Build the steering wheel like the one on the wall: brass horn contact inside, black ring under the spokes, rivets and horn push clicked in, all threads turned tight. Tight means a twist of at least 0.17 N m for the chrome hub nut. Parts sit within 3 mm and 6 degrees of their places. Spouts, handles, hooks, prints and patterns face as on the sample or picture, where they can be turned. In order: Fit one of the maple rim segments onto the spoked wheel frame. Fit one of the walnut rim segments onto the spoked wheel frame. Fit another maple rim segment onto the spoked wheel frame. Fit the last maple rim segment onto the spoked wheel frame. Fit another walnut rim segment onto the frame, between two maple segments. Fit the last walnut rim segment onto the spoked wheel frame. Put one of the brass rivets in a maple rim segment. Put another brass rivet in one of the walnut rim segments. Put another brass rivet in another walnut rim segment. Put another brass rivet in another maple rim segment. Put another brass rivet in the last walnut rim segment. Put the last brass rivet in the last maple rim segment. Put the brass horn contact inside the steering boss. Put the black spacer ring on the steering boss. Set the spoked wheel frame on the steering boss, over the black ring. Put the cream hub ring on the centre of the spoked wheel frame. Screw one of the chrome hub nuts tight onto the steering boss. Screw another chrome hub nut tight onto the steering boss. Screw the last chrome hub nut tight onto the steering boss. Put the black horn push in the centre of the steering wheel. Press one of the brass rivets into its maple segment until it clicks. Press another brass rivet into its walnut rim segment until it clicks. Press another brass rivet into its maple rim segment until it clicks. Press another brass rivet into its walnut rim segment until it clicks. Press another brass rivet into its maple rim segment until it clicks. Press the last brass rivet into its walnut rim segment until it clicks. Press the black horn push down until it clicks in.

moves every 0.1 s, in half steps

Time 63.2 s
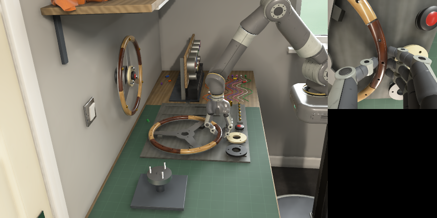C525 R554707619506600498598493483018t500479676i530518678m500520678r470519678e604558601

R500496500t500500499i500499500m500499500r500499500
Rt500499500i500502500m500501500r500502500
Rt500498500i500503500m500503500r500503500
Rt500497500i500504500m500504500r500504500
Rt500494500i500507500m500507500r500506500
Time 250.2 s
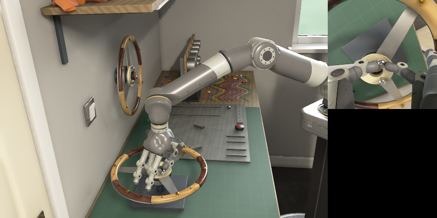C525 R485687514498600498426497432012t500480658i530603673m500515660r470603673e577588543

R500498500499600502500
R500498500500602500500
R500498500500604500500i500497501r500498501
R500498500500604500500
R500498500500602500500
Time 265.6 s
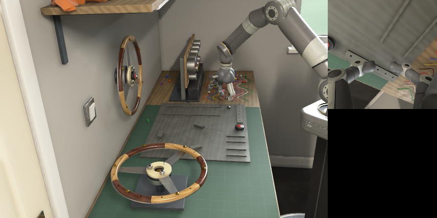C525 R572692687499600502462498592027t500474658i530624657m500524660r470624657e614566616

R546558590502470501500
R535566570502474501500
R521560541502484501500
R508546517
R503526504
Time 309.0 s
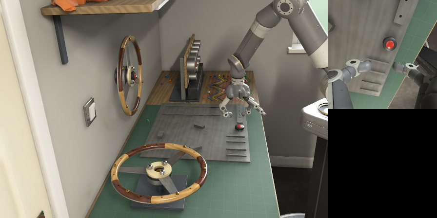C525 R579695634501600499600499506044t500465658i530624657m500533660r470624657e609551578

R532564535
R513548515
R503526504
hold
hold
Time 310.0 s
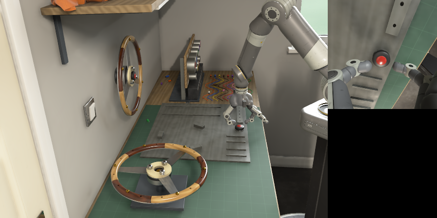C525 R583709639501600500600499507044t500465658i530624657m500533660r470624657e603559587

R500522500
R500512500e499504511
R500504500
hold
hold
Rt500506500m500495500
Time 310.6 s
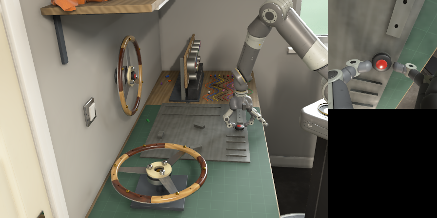C525 R583712639501600500600499507044t500465658i530624657m500533660r470624657e602560589

Rt500507500
Rm500495500
Rt500499500m500495500
Rt500500499m500498499
Rt500502498i500498502m500496498r500498502
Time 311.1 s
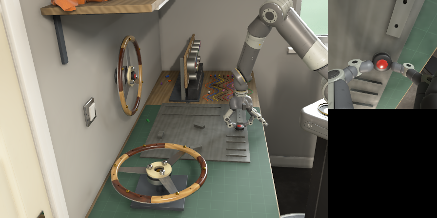C525 R583712639501600500600499507036t500468658i530624657m500528661r470624657e602560589

Rt500505498i500493505m500494497r500494505
Rt500506498i500493506m500493497r500493506
Ri500492506m500492497r500492506
Ri500492506r500492506
Ri500492505r500492506
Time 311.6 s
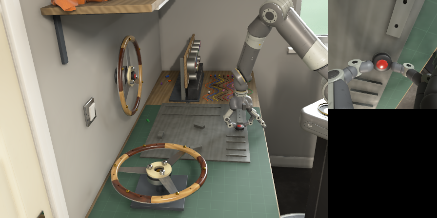C525 R583712639501600500600499507036t500468658i530615665m500528660r470615664e602560589

Ri500492505r500492505
Ri500492505r500492505
R500498500i500492505r500492505
R500486500i500492504r500492505
R500472500i500492504r500492504
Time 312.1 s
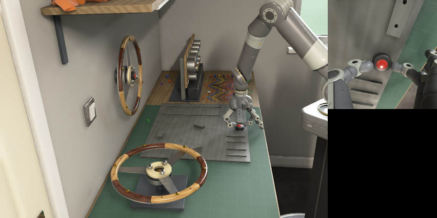C525 R583711639501600500600499507036t500468658i530602672m500528660r470603672e602559589

R496456494i500493504r500493504
R488442483r500494503
R469430463500498500500
R449424440501494498500
R434434424501494498500
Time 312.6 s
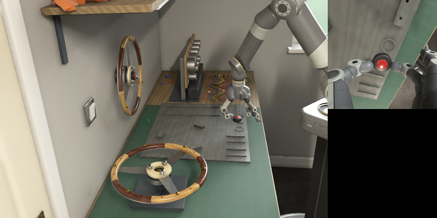C525 R576694631500600500600500509036t500468658i530596676m500528660r470595676e610551575

R426448414500494500500e521482446
R421460410498492499500e513490453
R419466409498492499500e504498455
R418474406500492500500e494502457
R418478406500492500500e488506459
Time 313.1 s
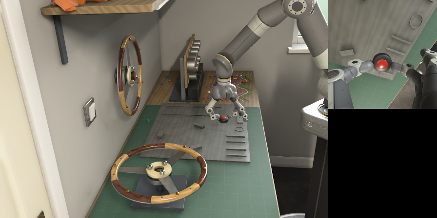C525 R555683606501600501599499516036t500468658i530596676m500528660r470595676e613548561

R418482406500492500500e483512461
R418484406499492502500
R417488405497492501500
R417490405497492501500
R417492405499492502500
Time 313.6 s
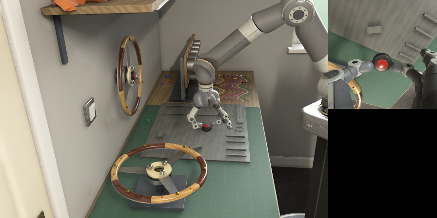C525 R532679580501600500597499523036t500468658i530596676m500528660r470595676e606553550

R418492406499494502500
R418492406500494500500
R417494405500492500500
R417498403499492502500
R418498406499492502500e459550474
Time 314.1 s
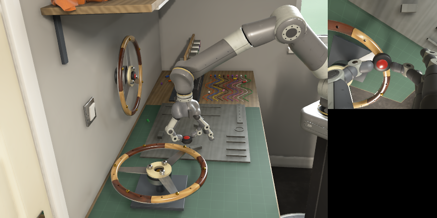C525 R509677553502600501596498529036t500468658i530596676m500528660r470595676e595565538

R418498406499492502500
R418500408499492502500
R423502410499492502500
R428504417498494504500
R444510440498496504500
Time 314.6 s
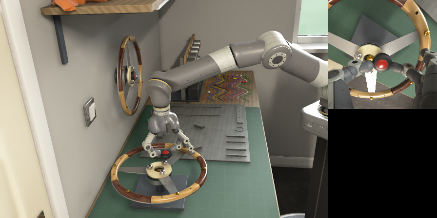C525 R487677528502600501593498536036t500468658i530596676m500528660r470595676e582585532

R463514462499496502500
R480510482
hold
hold
hold
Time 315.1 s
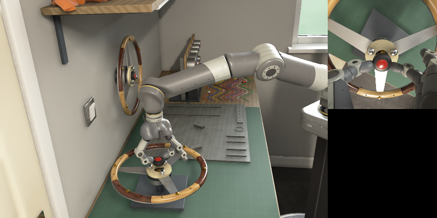C525 R482679523501600501593499538036t500468658i530596676m500528660r470595676e578592531

R500506500499500502500
R500514500
R500516500
R500518500
R500518500
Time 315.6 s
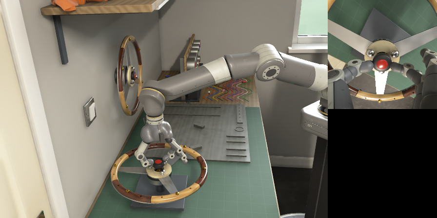C525 R482683523500600501593500537036t500468658i530596676m500528660r470595676e578593531

R500516500
R500512500
R500510500
R500506500502500501500
hold
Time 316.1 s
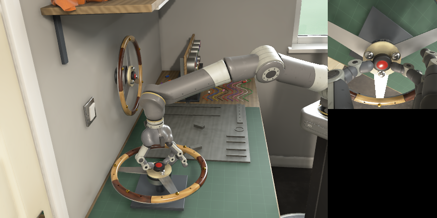C525 R482686522500600501593500538036t500469658i530596676m500528660r470595676e578594530

hold
R500500500t500503499m500496499
R500498500t500500501m500499500
Rt500498500m500502500
Rt500497500m500503500
Rt500496500i500504498m500505500r500504498
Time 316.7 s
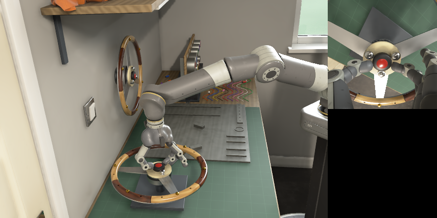C525 R482686522500600501593499537040t500467658i530596676m500530660r470595676e578594530

Ri500515492r500515492
Rt500499500i500519489r500517491
R500496500i500518488r500516490
R500476500i500514489r500514490
R500456500i500510492r500511491
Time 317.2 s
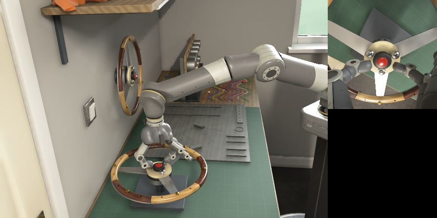C525 R482682522500600501593500537044t500465658i530619661m500533661r470618663e578593530

R502448501i500507495r500509493
R502454501i500504497r500504496
R500472500r500505496
Rr500505496
hold
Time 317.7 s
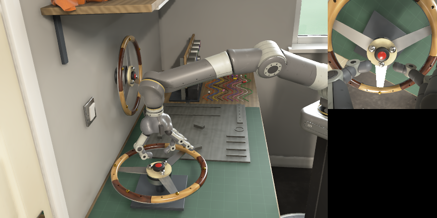C525 R482674522500600501593500537044t500465658i530624657m500533661r470624658e579590531

Rr500501499
Rt500501500
Rt500515504i500488510m500494504r500488510
Rt500535513i500450529m500492518r500457526
Rt500555510i500416532m500486526r500420531
Rt500567495i500407521m500482521r500410522
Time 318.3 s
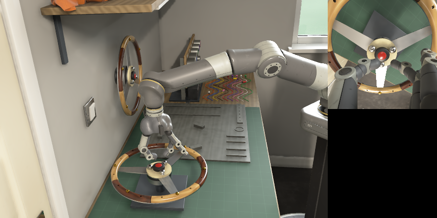C525 R482674522500600501593500537014t500492672i530582684m500529679r470585683e579590531

Rt500556485i500436506r500434508
Rt500537484r500464499
Rt500525483i500487498m500488499r500483498
Rt500513489i500488495m500476495r500488495
Rt500500495i500486482m500469481r500488482
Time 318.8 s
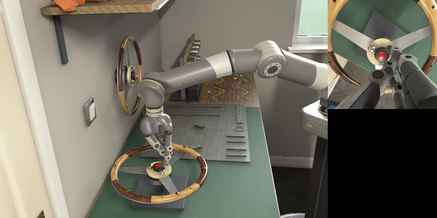C525 R482674522500600501593499537000t500526673i530515689m500541691r470515689e579590531

Rt500482500i500490460m500471458r500493460
Rt500478501i500505451m500478447r500506451
Rt500475504i500512464m500481457r500512463
Rt500477508i500511486m500481465
Rt500488503i500506497r500505494
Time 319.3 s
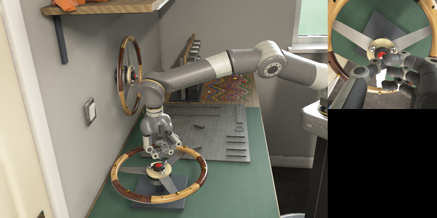C525 R482674522500600501593499537000t500503673i530511635m500518640r470512634e579590531

Rt500494502i500503497m500499494
R501500503t500498502m500499497
R512500517498500504500t500500502m500498498
R525500532497502507500
R539498545495502511500
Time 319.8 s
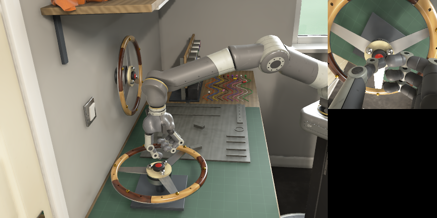C525 R485675526497600500593502537000t500498675i530514632m500516634r470514633e583584531

R547500555494500513500t500501500m500499499
R553502565493500514500t500501500e557414534
R559502572494502517500
R564504579493504519500t500501501m500499499
R566508580491502518500
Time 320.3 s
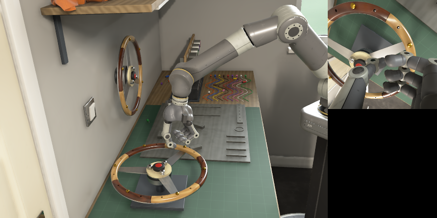C525 R499675544481598493592520535000t500499676i530514632m500515633r470514633e599561540

R561514573492502516500
R544522556497502512500t500501500
R526528530499500506500
R510528511
R501526503
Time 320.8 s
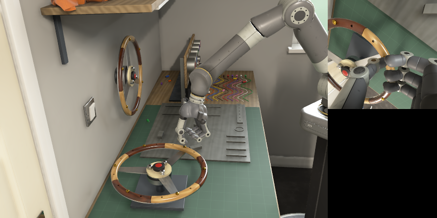C525 R509681556471595490589530533000t500500676i530514632m500515632r470514633e605554549

R500524500
R502530501
R502530501t500499501
hold
hold
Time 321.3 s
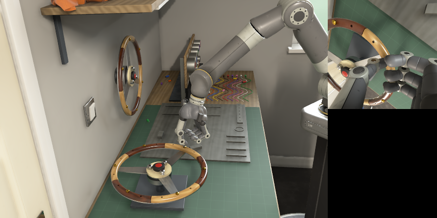C525 R509682556470595490589531533000t500501674i530514632m500515632r470514633e604554549

R504508502
R498488504t500498503
R466474506499502497500
R431468510t500500501
R402482516500504500500t500501499
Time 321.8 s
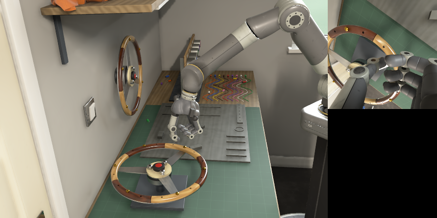C525 R499677558472595490590530532000t500499677i530514632m500515632r470514633e602557549

R386494517e429562504
R381500517500504500500e424574511
R386502517
R405512515501502503500
R430522509501502503500
